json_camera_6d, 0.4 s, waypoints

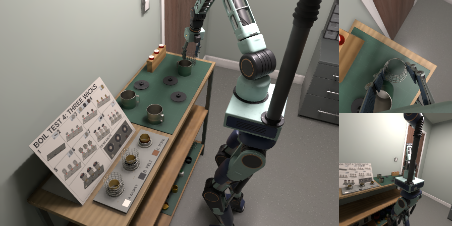R 122 -340 1778, -9 61 79, 92 -25 30, 69. Base. Camera 1004, 0 -74 -67
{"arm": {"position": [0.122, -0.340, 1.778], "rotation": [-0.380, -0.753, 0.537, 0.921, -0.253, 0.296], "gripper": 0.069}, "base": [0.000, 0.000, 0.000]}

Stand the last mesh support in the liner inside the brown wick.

{"arm": {"position": [0.121, -0.377, 1.742], "rotation": [-0.384, -0.748, 0.542, 0.919, -0.253, 0.302], "gripper": 0.062}, "base": [0.000, 0.000, 0.000]}
